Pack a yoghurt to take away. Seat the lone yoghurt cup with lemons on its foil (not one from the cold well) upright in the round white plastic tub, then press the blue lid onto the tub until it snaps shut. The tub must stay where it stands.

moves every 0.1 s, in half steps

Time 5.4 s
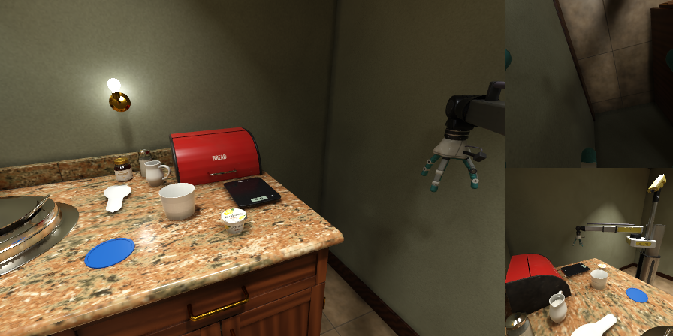C520 R660586437500600500408500540142t500418647i571541647m429541647e651525413

hold
R500494500
R500480500e500480500
R500464500e500464500
R500452500e500456500
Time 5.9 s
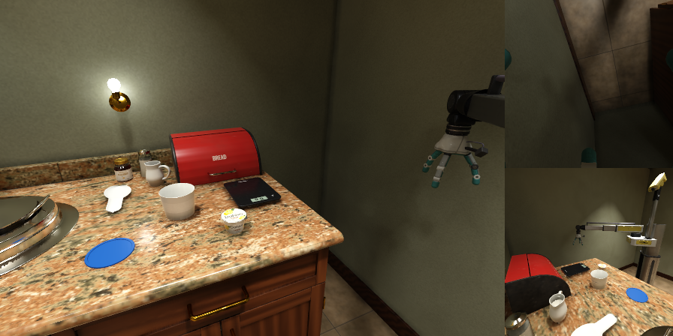C520 R660583437500600500408500540142t500418647i571541647m429541647e651521413

R500450500e500454500
R500458500e500458500
R500474500e500474500
hold
hold
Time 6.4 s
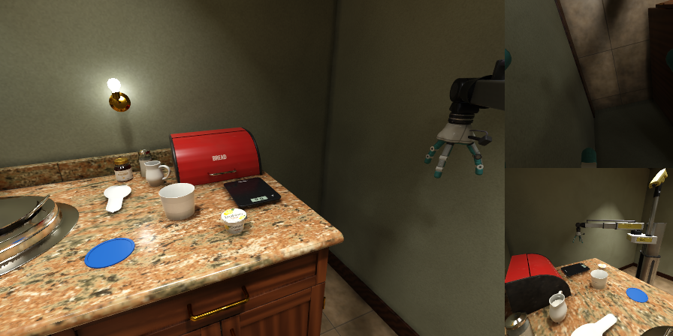C520 R660574437500600500408500540142t500418647i571541647m429541647e651513413

R496502500
R476500496500502500500t500504500i497498500m503498500
R453500491500504500500t500507500i494496500m506496500
R423500485500506500500t500510500i491495500m509495500
R400500481500508500500t500510500i491495500m509495500
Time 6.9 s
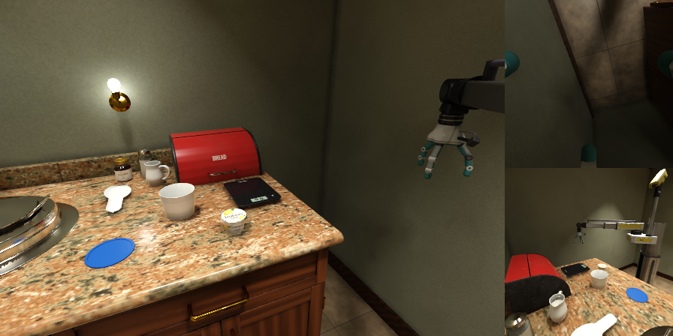C520 R648575435500600500410500543130t500427647i563536647m437536647e643513412

R387500479500508500500t500509500i491495500m509495500
R387500479500508500500t500507500i491495500m509495500
R390500480500508500500t500505500i491495500m509495500
R388500481500510500500t500505500i491495500m509495500
R388500481500510500500t500506500i491495500m509495500
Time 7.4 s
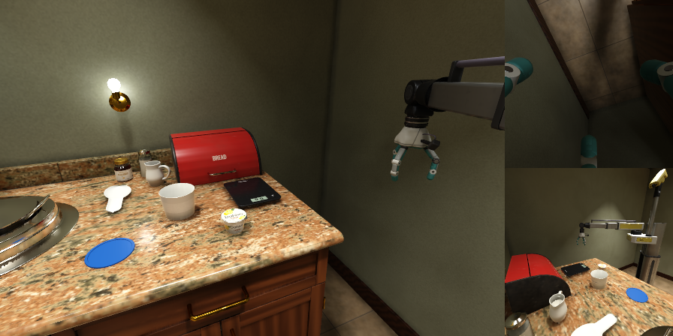C520 R622574431501600500413500549105t500437647i551530647m449530647e617513406

R388500481499508503500t500507500i491495500m509495500
R389500478499508503500t500508500i496498500m504498500
R387500479500508500500t500508500i497498500m503498500
R387500479500508500500t500501500
R388500481500508500500t500504500i488493498m513493498
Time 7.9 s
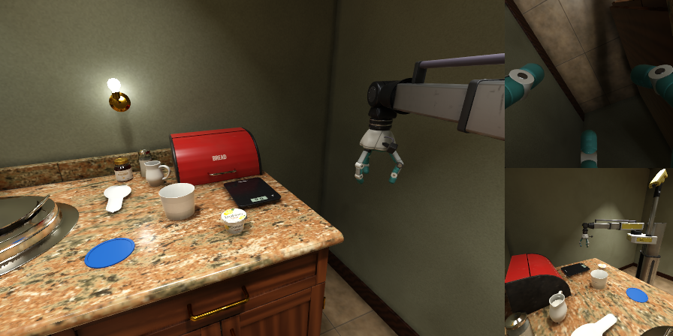C520 R590574425501600500418500557087t500446647i543525647m457525647e591513400

R390500480501510502500t500498500i499500500m501500500
R388500481501510502500t500502500i501501500m499501500
R388500481498508501500t500502499i502501500m498501500
R388500481498508501500t500504500i502501500m497501500
R388500481500508500500t500503500
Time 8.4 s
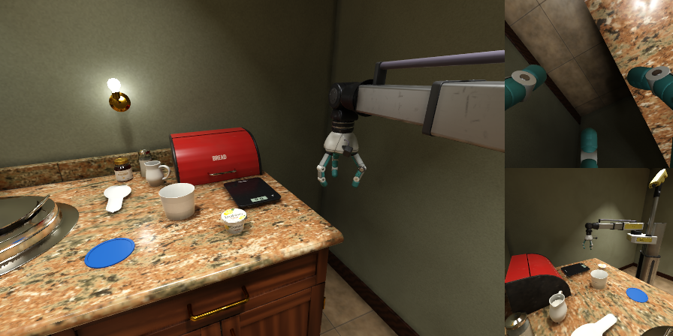C520 R561575420501600500422500563081t500450647i541524647m459524647e566513396

R389500478501508502500i502501500m498501500
R389500478501508502500
R388500481500510500500
R388500481498510501500
R388500481498508501500
